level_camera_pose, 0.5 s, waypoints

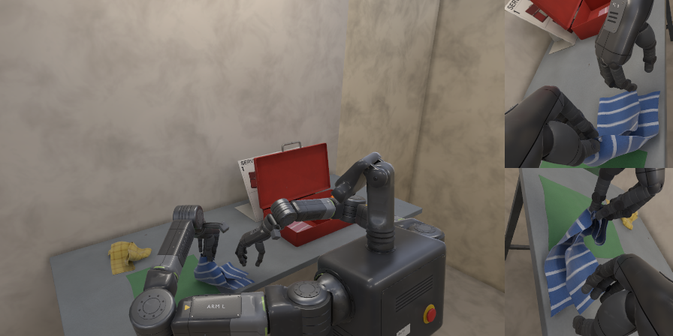R -13 712 1008, -3 100 0, -99 -3 13, 31, tips 15 24 125, 21 70 126, 4 70 125, -12 70 121, -28 72 109. L -141 655 967, 0 100 0, -31 0 -95, 0, tips 12 -36 125, 17 -49 125, 4 -49 126, -13 -47 122, -27 -49 109. Base. Camera 782, 0 34 94, 100 1 0
R497678502497600500401497513031t500500500i500500500m500500500r500500500l500500500 L465664492500600500469500405000t500500500i500500500m500500500r500500500l500500500 B500500500

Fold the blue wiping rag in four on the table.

R495680500496600500402496480031m499500500 Lt505474490i502514494m501508496r500499500
